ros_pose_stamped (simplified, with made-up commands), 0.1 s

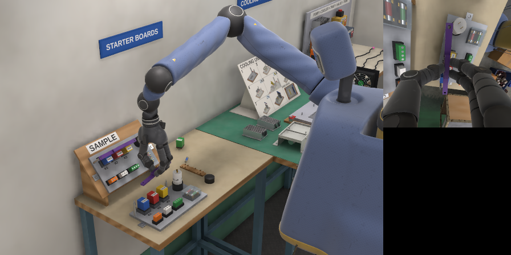R 633 212 142, -6 0 -100, -99 -9 6, 5, tips 0 -15 175, 15 13 178, -15 13 178. Camera -344 1392 1069, 51 -74 -45, -83 -56 -1
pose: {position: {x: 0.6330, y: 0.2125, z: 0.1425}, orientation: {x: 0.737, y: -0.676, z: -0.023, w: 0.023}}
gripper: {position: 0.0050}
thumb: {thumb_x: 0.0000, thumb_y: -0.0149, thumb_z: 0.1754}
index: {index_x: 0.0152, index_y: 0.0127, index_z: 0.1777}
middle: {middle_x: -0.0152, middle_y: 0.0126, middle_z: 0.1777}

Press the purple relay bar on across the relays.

pose: {position: {x: 0.6319, y: 0.2458, z: 0.1287}, orientation: {x: 0.691, y: -0.722, z: -0.025, w: 0.021}}
gripper: {position: 0.0000}
thumb: {thumb_x: 0.0000, thumb_y: 0.0189, thumb_z: 0.1553}
index: {index_x: 0.0152, index_y: -0.0147, index_z: 0.1639}
middle: {middle_x: -0.0152, middle_y: -0.0147, middle_z: 0.1639}
